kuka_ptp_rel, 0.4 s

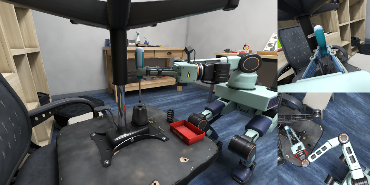R joints 43 96 93 116 -5 -100 84, 700 -30 800, 88 -47 1, -47 -88 1, 21. Torso joints 25. Base. Camera 942 390 886, -45 -83 -33, -88 47 0

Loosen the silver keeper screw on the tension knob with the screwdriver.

PTP_REL {A1 10.27, A2 0.26, A3 -0.57, A4 6.42, A5 1.87, A6 15.83, A7 -0.28}
GRIP(0.0)
